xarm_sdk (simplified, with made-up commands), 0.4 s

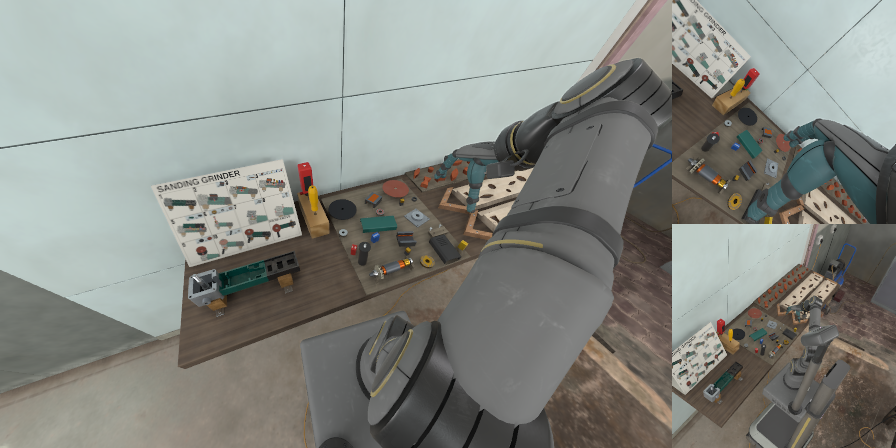R 269 -168 395, 0 0 -100, 100 0 0, 81, tips 13 -10 103, 18 89 104, 3 90 105. Base. Camera 15 137 677, 63 -17 -76, -27 -96 0
arm.set_servo_cartesian([269.2, -168.0, 395.0, -180.0, 0.0, 90.0])
arm.set_gripper_position(850)
arm.move_thumb(12.6, -10.3, 103.3)
arm.move_index(17.8, 89.0, 104.3)
arm.move_middle(3.4, 89.6, 105.3)
base.move(0.0, 0.0, 0.0)

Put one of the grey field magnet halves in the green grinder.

arm.set_servo_cartesian([269.7, -167.7, 395.0, -180.1, 0.0, 90.0])
base.move(46.2, -6.4, 4.5)
